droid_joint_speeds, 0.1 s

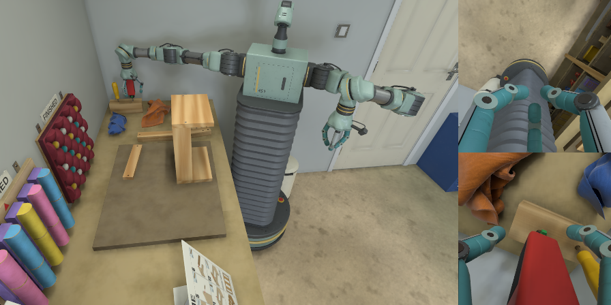R joints 107 113 -99 32 -135 108 136, -58 -840 138, -3 1 -100, 33 -95 -2, 86, tips 0 -50 147, 46 27 147, -43 25 147. L joints 95 59 -75 125 -124 131 10, 381 274 295, 0 0 -100, 98 -18 0, 18, tips 0 17 146, 15 -9 147, -15 -8 147. Torso joints 426. Base. Camera 1288 30 900, -77 -14 -63, -22 97 6

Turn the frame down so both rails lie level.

[-0.29, 0.04, 0.24, 0.15, 0.01, 0.13, 0.02, 0.39, 0.000, 0.000, 0.000, 0.000, 0.000, 0.000, 0.000, 0.000, 0.000, 0.00, 0.00, 0.00, 0.00, 0.00, 0.00, 0.00, 0.87, 0.000, 0.000, 0.000, 0.000, 0.000, 0.000, 0.000, 0.000, 0.000, 0.000, 0.000, 0.000, 0.00]
